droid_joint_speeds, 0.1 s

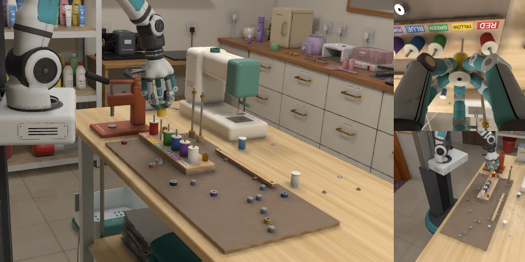R joints -33 7 127 -11 39 -8, 438 210 961, 16 -3 -99, 65 76 8, 26, tips 0 -20 147, 20 -6 146, 13 18 146, -12 17 147, -19 -6 146. Torso joints 653. Camera 179 -1447 1410, 21 93 -31, 98 -21 5

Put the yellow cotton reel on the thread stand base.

[0.06, 0.10, -0.04, 0.16, 0.01, -0.17, 0.93, 0.000, 0.000, 0.000, 0.000, 0.000, 0.000, 0.000, 0.000, 0.000, 0.000, 0.000, 0.000, 0.000, 0.000, 0.000, 0.000]
